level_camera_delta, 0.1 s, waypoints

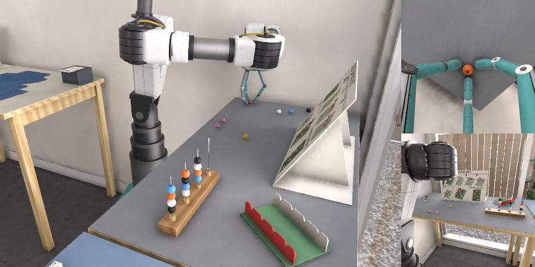R 219 469 1344, 0 100 1, -97 0 25, 28, tips 0 -20 200, 17 10 199, -18 10 199. Base. Camera 1283, 0 43 91, 100 0 0

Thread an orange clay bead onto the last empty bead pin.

R500500499500501501491t500505500i496497500m504498500 B500500500
